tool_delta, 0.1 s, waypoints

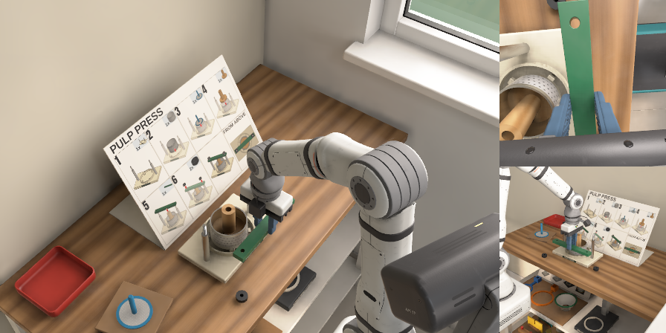R 44 1160 865, 0 100 0, 81 0 -58, 28. Base. Camera 2061, 1 74 67, 100 -1 0

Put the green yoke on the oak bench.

R509535554500500500491 B500500501
